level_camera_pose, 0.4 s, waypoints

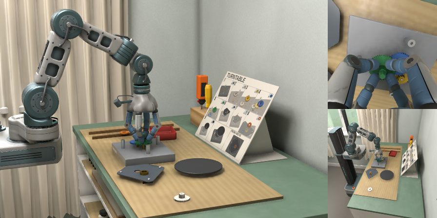R -85 489 1797, 0 100 0, 24 0 97, 24, tips 0 -21 158, 21 0 157, 0 21 158, -21 0 158. Base. Camera 578, 0 21 98, 100 2 0
R479622699500600500524500597024t500500500i500500500m500500500r500500500 B500500500

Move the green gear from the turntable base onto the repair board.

R479622699500600500524500597010t500507500i495500500m500493500r507500500
